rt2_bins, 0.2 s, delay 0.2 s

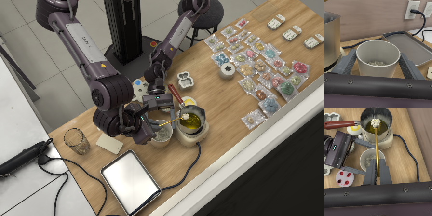R 637 -340 202, 13 56 -81, 98 -17 4, 6. L 613 -299 79, 84 -50 -18, -51 -86 0, 83. Camera 854 -518 937, -32 29 -90, 60 80 4

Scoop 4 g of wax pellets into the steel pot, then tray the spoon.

0 126 138 138 91 108 133 254 128 128 128 128 128 128 68
